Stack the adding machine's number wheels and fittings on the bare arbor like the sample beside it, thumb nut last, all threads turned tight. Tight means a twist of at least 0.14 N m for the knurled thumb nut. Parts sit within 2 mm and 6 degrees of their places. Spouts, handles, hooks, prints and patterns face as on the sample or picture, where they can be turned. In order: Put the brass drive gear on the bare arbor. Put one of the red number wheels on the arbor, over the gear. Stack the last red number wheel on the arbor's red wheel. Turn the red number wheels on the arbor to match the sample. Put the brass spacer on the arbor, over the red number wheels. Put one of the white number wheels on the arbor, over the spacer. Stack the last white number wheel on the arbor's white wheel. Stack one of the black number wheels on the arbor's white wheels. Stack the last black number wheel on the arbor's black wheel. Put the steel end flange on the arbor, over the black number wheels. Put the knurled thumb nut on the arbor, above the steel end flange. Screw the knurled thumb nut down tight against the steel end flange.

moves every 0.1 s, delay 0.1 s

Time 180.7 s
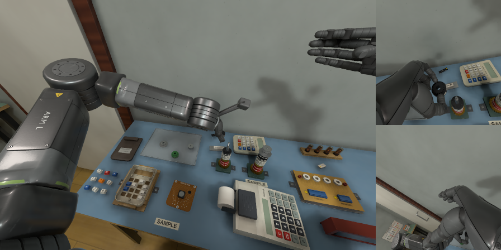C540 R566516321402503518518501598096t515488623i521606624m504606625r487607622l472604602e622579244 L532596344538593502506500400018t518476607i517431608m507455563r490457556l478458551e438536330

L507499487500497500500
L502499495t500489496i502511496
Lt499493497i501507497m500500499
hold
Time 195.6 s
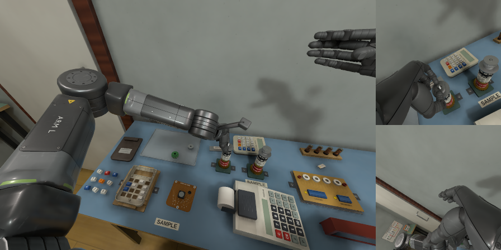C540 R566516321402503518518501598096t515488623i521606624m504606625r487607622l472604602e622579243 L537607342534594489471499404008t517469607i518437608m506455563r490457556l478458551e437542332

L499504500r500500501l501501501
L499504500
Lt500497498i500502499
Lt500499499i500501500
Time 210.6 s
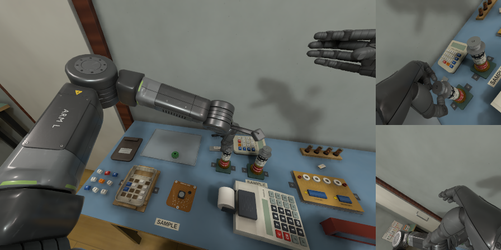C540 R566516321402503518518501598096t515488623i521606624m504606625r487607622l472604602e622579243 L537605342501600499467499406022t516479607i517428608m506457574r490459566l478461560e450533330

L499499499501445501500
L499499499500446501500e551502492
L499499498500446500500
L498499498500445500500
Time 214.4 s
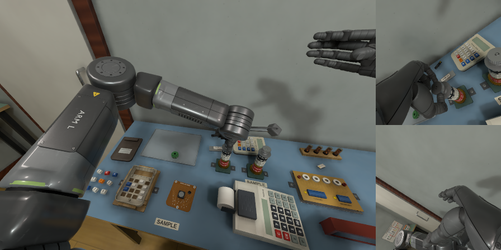C540 R566516321402503518518501598096t515488623i521606624m504606625r487607622l472604602e622579244 L537606342500600500463500407014t518474607i517434608m506455563r490458556l478459551e451536331

L499499500500550499500e462506501
L499499500499545499500
L499500500499541499500
L499499500499538499500
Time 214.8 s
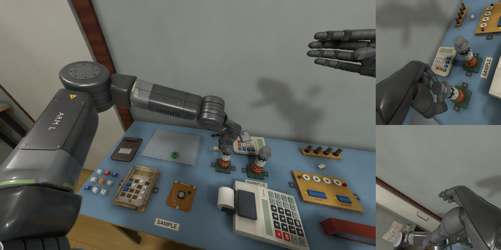C540 R566516321402503518518501598096t515488623i521606624m504606625r487607622l472604602e622579243 L537606342499600500413499451014t518473606i517434608m506455563r490458556l478458551e439539331

L499499501500535499500
L500499501500534499500
L500499501499536499500
L500499500499538499500
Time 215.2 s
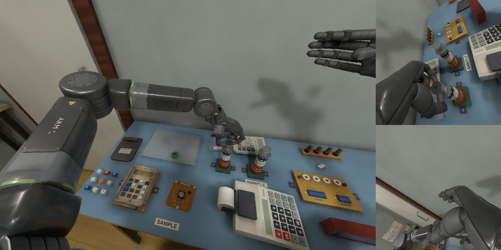C540 R566516321402503518518501598096t515488623i521606624m504606625r487607622l472604602e622579243 L537606342499600500400499501014t518473607i517434608m506455563r490458556l478458551e437547332

L500499500499541500500
L500499500499545500500
L500499500499550500500
L500499499499553499500e550510499
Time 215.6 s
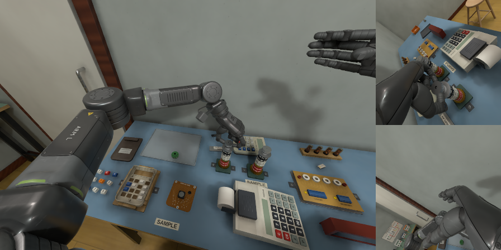C540 R566516321402503518518501598096t515488623i521606624m504606625r487607622l472604602e622579243 L537606342499600501421499562014t518473607i517434608m506455563r490458556l478458551e449557333

L500499499499555500500
L500499499499556500500
L499499499499556500500
L499499498499556500500e561493480
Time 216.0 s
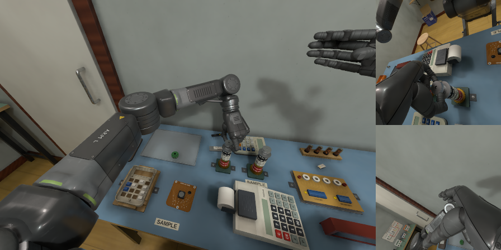C540 R566516321402503518518501598096t515488623i521606624m504606625r487607622l472604602e622579243 L537606342500600501491499600014t518473606i517434608m506455563r490458556l478458551e473558329

L499499498500547501500
L499498499500526501500
hold
hold
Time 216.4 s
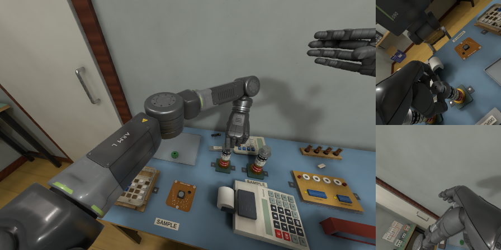C540 R566516321402503518518501598096t515488623i521606624m504606625r487607622l472604602e622579244 L537606341500600500534500594013t518473606i517434608m506455563r490458556l478458551e484555325

L499498499500500501500
hold
Lt499491496r499499499
Lt499495498i501507497
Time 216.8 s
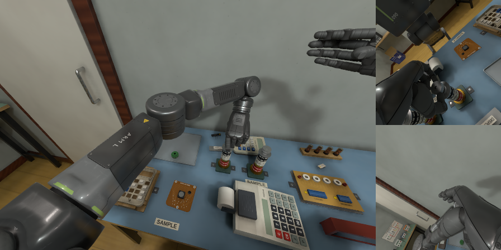C540 R566516321402503518518501598096t515488623i521606624m504606625r487607622l472604602e622579243 L537606341500600500534500594014t518473606i517434608m506455563r490457556l478458551e485555324

Lt500499500i500501500r500501500
Lt500501500i500499500r501501501
Lt500502500i500499500
Lt500502500i500499500
Lt500503500i500498499
Lt499505500i500496499m500501503r500501502l500501502
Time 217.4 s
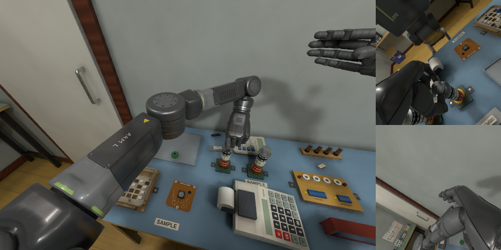C540 R566516321402503518518501598096t515488623i521606624m504606625r487607622l472604602e622579243 L537606341500600500534500594018t518475607i517431608m506455563r491458557l478458551e485555324

Lt499503499m500502507r499501502l500501503
Lm500502507r499501506l501503504
Lm500500507r500501504l501501505
L499499499500497500500m500500505
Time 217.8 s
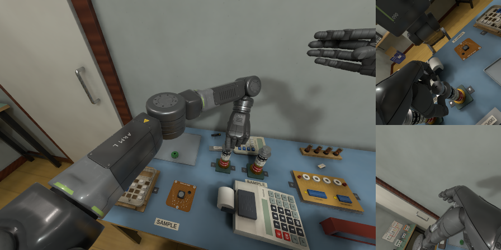C540 R566516321402503518518501598096t515488623i521606624m504606625r487607622l472604602e622579243 L537606341499600500534500594022t517479606i517428607m506457570r490459561l479461555e485555324

L499498499500490500500r500500502l500500503
L498498500500478499500e482499510
L498498500500463499500m500500501r500500502l500500502
L498498501500451500500r500500502
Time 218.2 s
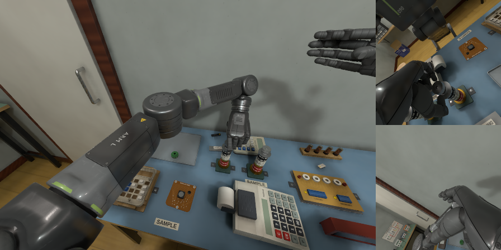C540 R566516321402503518518501598096t515488623i521606624m504606625r487607622l472604602e622579244 L537606342500600500511500599022t517479606i517428607m506457574r490460564l478461559e476555328

L498499500500447500500r500500502e443503515
L498499500500446499500
L498498500500445499500e441496507
L499498500500445499500
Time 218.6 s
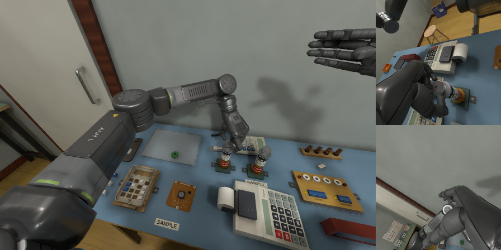C540 R566516321402503518518501598096t515488623i521606624m504606625r487607622l472604602e622579243 L537606342499600500440499580022t517479606i517427607m506457574r490460566l478461560e453556333

L499498499500446499500e455483499
L499499499500450499500e465471496
L499498499500457499500
L498498499500462499500
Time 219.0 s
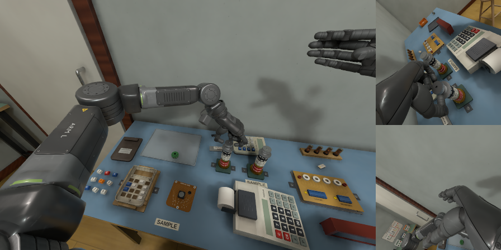C540 R566516321402503518518501598096t515488623i521606624m504606625r487607622l472604602e622579243 L537606342499600500402499517022t517479606i517427607m506457574r490460566l478461560e439545332

L499498499500464499500e498465493
L499499499500466499500
L499499499500467500500e507488498
L499499499500467500500e504508503
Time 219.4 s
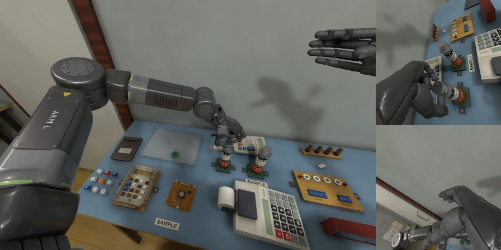C540 R566516321402503518518501598096t515488623i521606624m504606625r487607622l472604602e622579243 L537605342500600500406500467022t517479606i517427607m506457574r490460566l478461560e439534330

L498499500500462500500
L498499500500457500500
L499498499500452500500
L500499499500448500500
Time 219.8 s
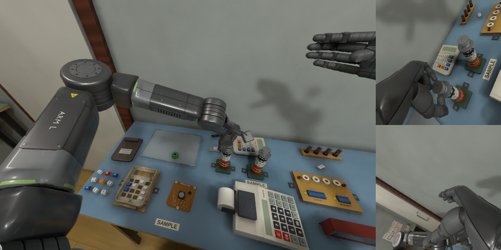C540 R566517321402503518518501598096t515488623i521606624m504606625r487607622l472604602e622580243 L537606342500600499439499421022t517479606i517427607m506457574r490460566l478461560e447537331

L500499499501446500500e549496496
L499499498501445501500
L499498498500445501500
L499498498500445500500e546508491
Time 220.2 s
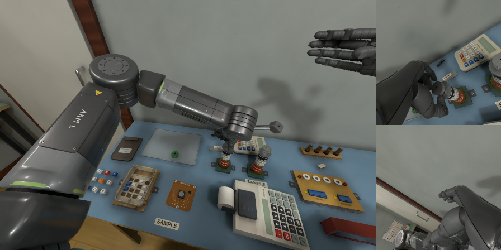C540 R566516321402503518518501598096t515488623i521606624m504606625r487607622l472604602e622579244 L537605342501600500512500401022t517479606i517427607m506457574r490460566l478461560e466536329

L498500498499445500500
L499499498499446501500e539506487
L499499498500446501500
L500498499501446500500
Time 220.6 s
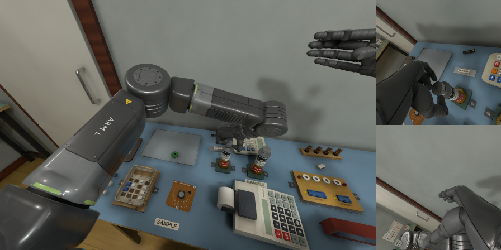C540 R566516321402503518518501598096t515488623i521606624m504606625r487607622l472604602e622579244 L537605341500600500585500447022t517479606i517427607m506457574r490460566l478461560e482540324

L499499499500458500500
L499499499500479500500
hold
hold
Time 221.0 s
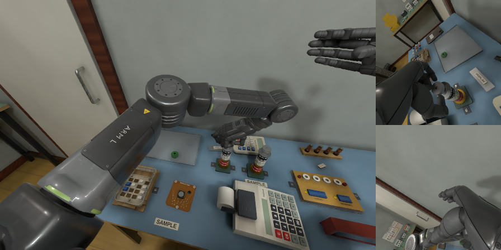C540 R566516321402503518518501598096t515488623i521606624m504606625r487607622l472604602e622579243 L537605341500600500599500484022t517479606i517427607m506457574r490460566l478461560e487544322

hold
Lt500495500i500505500
Lt501489500i501511500
Lt500489500i501511500
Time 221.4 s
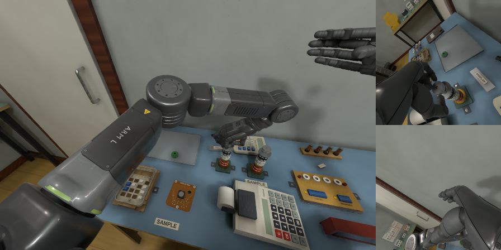C540 R566516321402503518518501598096t515488623i521606624m504606625r487607622l472604602e622579244 L537605341500600500599500483015t517474606i517433608m506457574r490460566l478461560e487544322

Lt500496501i500499500
Lt500500498i501503497m500500499r500500499l501500499
Lt500495496i501508495m500500497r500500497l501500497
Lt500492496i502512495
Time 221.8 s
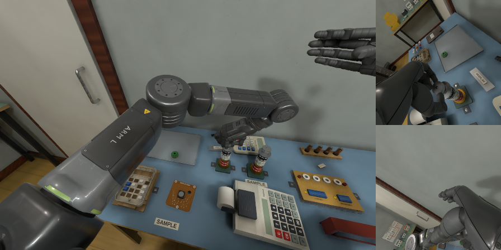C540 R566516321402503518518501598096t515488623i521606624m504606625r487607622l472604602e622579244 L537605341500600500599500483014t517474606i517433607m506457574r490460565l479461559e487544322

Li502510496m500500497r500500497l501500497
Lt501489496i502512495m500500497r500500497
Li502512495m500500497r500500497l500500498
L498500500500512500500m500500497r500500497l500500498
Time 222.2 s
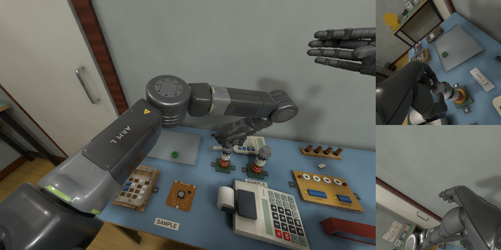C540 R566516321402503518518501598096t515488623i521606624m504606625r487607622l472604602e622579244 L537605341500600500599500483013t517473606i517434607m506457569r490460561l479461556e487544322

L498500500500533500500m500500497r500500497l500500498
L498500500500550500500
L498500501500556500500m500500497r499499498l500499498
L498500501500556500500
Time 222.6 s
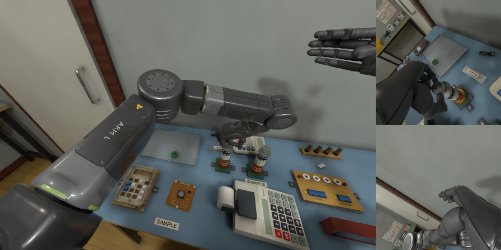C540 R566516321402503518518501598096t515488623i521606624m504606625r487607622l472604602e622579244 L537605341501600500577500436013t517473606i517434607m506457566r491460558l479461553e478539326

L498500501500555500500
L498500501500555500500m500499498r500499499l500499499e458491509
L499500501500555500500
L499500501500555500500e451498506
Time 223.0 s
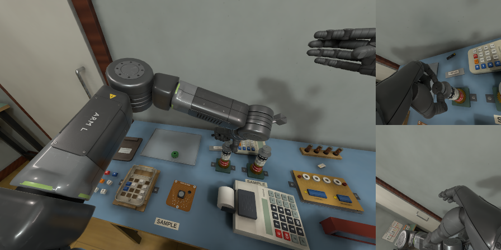C540 R566516321402503518518501598096t515488623i521606624m504606625r487607622l472604602e622579244 L537605342500600500497500400014t518473606i517434608m506456563r490459556l478459551e460536330

L499500501500556500500m500499500r500498499
L499500501500552500500e457506502
L500500500500548500500
L500500500500544500500
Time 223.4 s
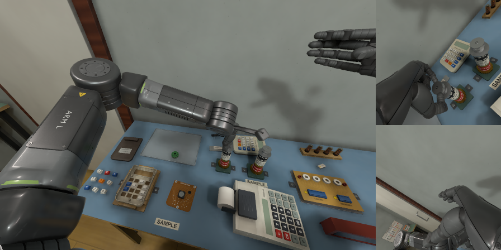C540 R566517321402503518518501598096t515488623i521606624m504606625r487607622l472604602e622579243 L537606342499600500434499425014t518473606i517434608m506455563r490457556l478459551e442538331

L500500500499539499500e483507500
L500500500499536499500
L500500500500535499500
L500500500500536500500
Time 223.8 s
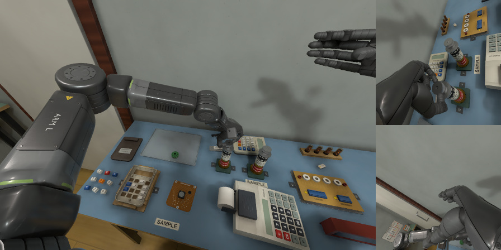C540 R566516321402503518518501598096t515488623i521606624m504606625r487607622l472604602e622579243 L537605342500600500404499472014t518473606i517434608m506455563r490457556l478459551e437542331

L500500499500537500500
L500500499500539500500
L500500499500543500500
L500500499500548500500
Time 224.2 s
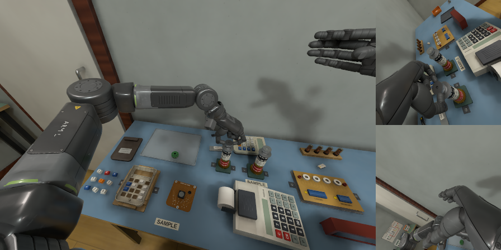C540 R566516321402503518518501598096t515488623i521606624m504606625r487607622l472604602e622579243 L537605342499600500404499526014t518473606i517434608m506455563r490457556l478459551e442553333

L500500499500551500500
L500500499500554500500e554509498
L499500498500556500500
L499500498500557500500e564498488
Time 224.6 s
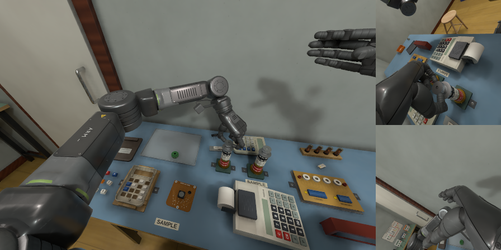C540 R566516321402503518518501598096t515488623i521606624m504606625r487607622l472604602e622579243 L538605342500600500447500585014t518473606i517434608m506455563r490457556l478459551e462557332

L499500498500557501500
L499500498500556501500
L498500498500541501500e543493483
L498500499500520501500
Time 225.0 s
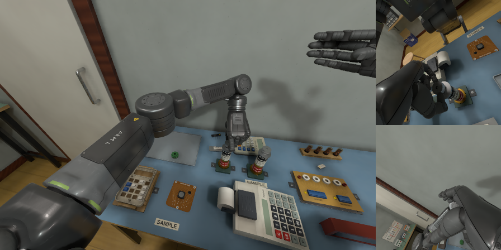C540 R566517321402503518518501598096t515488623i521606624m504606625r487607622l472604602e622579243 L538606341500600500524500597014t518473606i517434608m506455563r490457556l478459551e484556325

hold
hold
Lt499490496i502512495
Lt500495498i501506498
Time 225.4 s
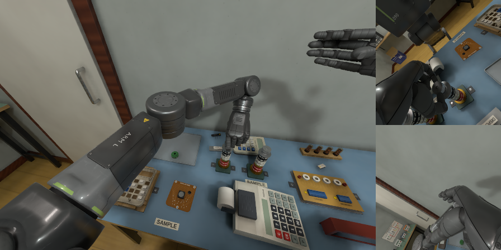C540 R566516321402503518518501598096t515488623i521606624m504606625r487607622l472604602e622579243 L538606341500600499534500594014t518473606i517434608m506455563r490457556l478459551e485555324

Lt501500500i500501500
Lt500501500i500499500
Lt500502500i500498500
Lt500503500i500498500
Lt499504500i499497500
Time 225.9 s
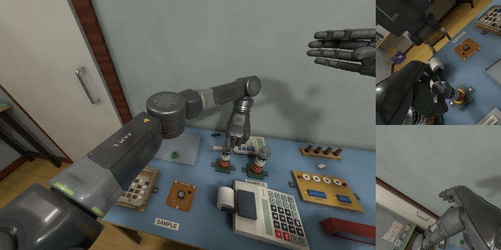C540 R566516321402503518518501598096t515488623i521606624m504606625r487607622l472604602e622579243 L537606341500600500534500594017t518476606i517431608m506455563r490457556l478459551e485555324

Li499496500m500500501r500501501l500500501
Lm500501505r500502504l500500503
Lm500500506l500501503
Lt499500500m500500506r500501506l501502505
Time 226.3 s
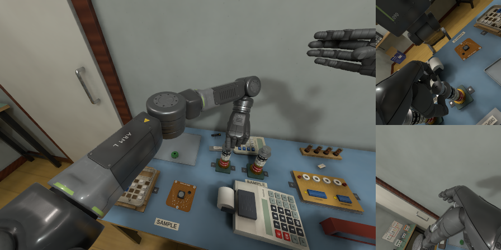C540 R566516321402503518518501598096t515488623i521606624m504606625r487607622l472604602e622579243 L537606341499600500533500594022t517478606i517428608m506455567r490459559l478459554e485555324

L499499499500495500500m500500505r500501505l500501503
L499499499500488500500m500501504r500501504l500500503
L498500500501474500500m500501503r500500502l500500502
L498500500501458499500m500501502r500500502
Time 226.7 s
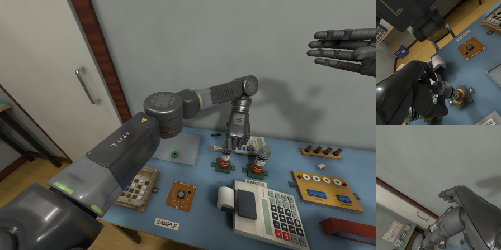C540 R566516321402503518518501598096t515488623i521606624m504606625r487607622l472604602e622579243 L537606341499600501515500599022t516478606i516427608m506456573r490460564l478460558e480556326

L498499501500449499500l501500501e444503517
L498498500499446499500l501500501
L499498500500446499500e442498510
L499498500500445499500
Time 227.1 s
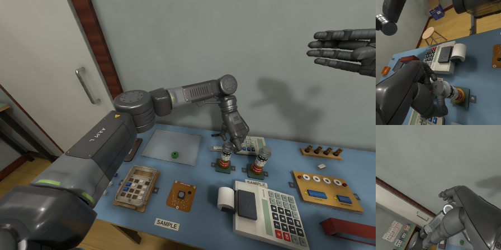C540 R566516321402503518518501598096t515488623i521606624m504606625r487607622l472604602e622579243 L538606342499600501443499582021t516478606i516427608m506457574r490460566l479460559e457556332

L498498500500445499500e450488502
L498498499500447499500
L498498499500452499500e471470496
L499499499500460499500
